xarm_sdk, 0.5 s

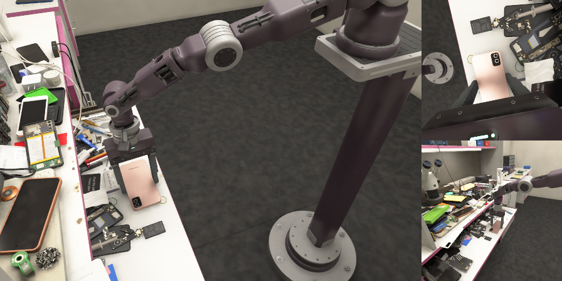R 625 -100 647, -1 14 -99, 100 4 0, 74. Camera 660 467 1310, -28 -67 -69, -93 38 0
arm.set_servo_cartesian([625.1, -100.0, 647.2, -179.7, -8.0, 92.1])
arm.set_gripper_position(572)

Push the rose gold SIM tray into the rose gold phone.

arm.set_servo_cartesian([625.1, -100.0, 650.2, -179.9, -7.9, 92.1])
arm.set_gripper_position(696)
